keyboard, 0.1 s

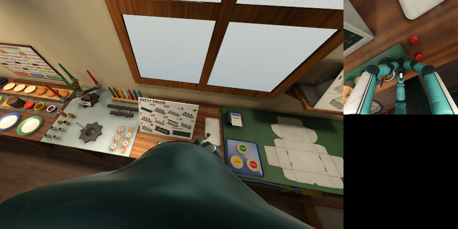R 177 809 192, 0 100 0, 36 0 -93, 16, tips 0 -14 152, 14 8 152, -16 9 151. Base. Camera 887, 0 86 51, 100 0 0

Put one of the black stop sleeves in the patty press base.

> f1 x15
